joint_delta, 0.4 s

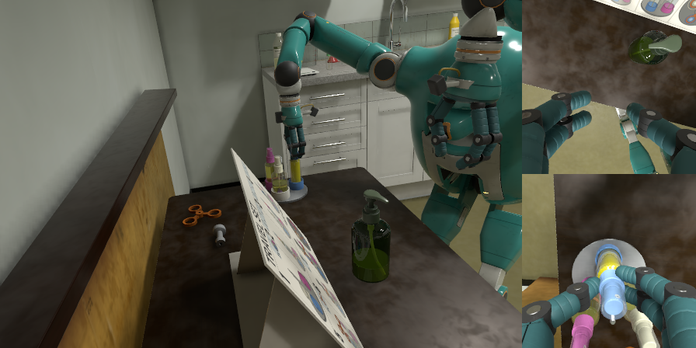R joints 48 120 -30 129 -71 66 151, 362 -380 122, 1 3 -100, 42 91 3, 14, tips 0 -15 144, 12 15 146, -12 16 145. L joints 119 65 -60 99 -77 102 -45, 513 149 280, 9 -8 -99, -33 -94 5, 35, tips 0 27 145, 12 -26 146, -12 -25 146. Torso joints 382. Base. Camera 1116 398 527, -57 -72 -39, -75 65 -11

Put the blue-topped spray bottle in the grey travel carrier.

R489488497502480492510487t500526486i500478490m500473486 L500500500500500500500501t500500500i500499500m500499500 B500500500
